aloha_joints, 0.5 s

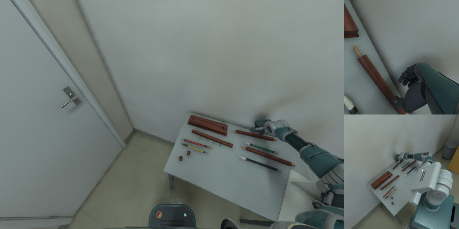R joints 39 63 -58 57 52 -28 8, 566 -592 78, -1 -34 -94, 100 -7 2, 35, tips 15 22 124, 21 72 125, 4 72 125, -13 72 122, -28 74 110. Torso joints 826. Base. Camera 131 -6 745, 66 1 -76, 1 -100 0
[0.686, 1.093, -1.017, 0.998, 0.908, -0.488, 0.139, 0.36, 0.015, 0.022, 0.124, 0.021, 0.072, 0.125, 0.004, 0.072, 0.125, -0.013, 0.072, 0.122, -0.028, 0.074, 0.110, 0.826, 0.000, 0.000, 0.000]

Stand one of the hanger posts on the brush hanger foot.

[0.689, 0.995, -1.000, 0.845, 0.848, -0.471, 0.213, 0.36, 0.015, 0.022, 0.124, 0.020, 0.071, 0.125, 0.004, 0.071, 0.125, -0.013, 0.072, 0.122, -0.028, 0.074, 0.110, 0.826, 0.000, 0.000, 0.000]
